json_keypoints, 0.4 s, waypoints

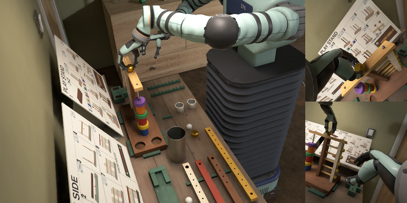R 418 -164 210, 46 54 -71, 86 -8 50, 46, tips 12 10 105, 18 69 105, 4 68 105. L 548 39 304, -1 1 -100, -100 4 1, 20, tips 14 -23 104, 17 -56 105, 3 -55 105. Base. Camera 691 941 882, -18 -75 -64, -95 30 -9
{"right": {"points": [363.7, -229.5, 294.5, 389.9, -161.9, 193.4, 446.9, -166.9, 226.3], "thumb": [12.4, 9.8, 104.6], "index": [17.9, 68.5, 105.2], "middle": [3.5, 68.4, 104.8]}, "left": {"points": [549.4, 38.5, 424.3, 528.6, 40.2, 304.5, 568.3, 38.4, 304.2], "thumb": [13.8, -23.4, 103.6], "index": [17.4, -56.2, 104.7], "middle": [3.3, -55.2, 104.6]}, "base": [0.0, 0.0, 0.000]}

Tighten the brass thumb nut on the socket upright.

{"right": {"points": [363.4, -229.6, 294.5, 389.8, -162.2, 193.3, 446.7, -167.2, 226.3], "thumb": [12.5, 9.3, 104.6], "index": [17.6, 68.0, 105.2]}, "left": {"points": [550.1, 39.4, 425.8, 541.2, 48.9, 305.9, 557.1, 31.6, 305.6], "thumb": [13.7, -36.2, 99.8], "index": [17.5, -45.8, 102.0], "middle": [3.5, -50.0, 103.0]}, "base": [0.1, -0.1, 0.000]}
